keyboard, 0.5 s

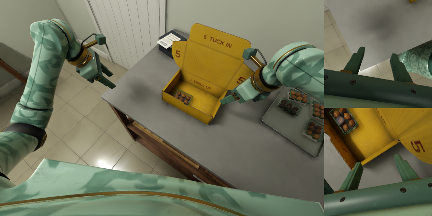R 250 400 274, -16 95 28, 80 -4 59, 68. L -205 407 356, 35 93 13, 34 0 -94, 55. Base. Head 8 61. Camera 534, 0 87 49, 100 0 0

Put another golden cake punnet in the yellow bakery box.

R> d128 f4 s29 i2 e18 j1
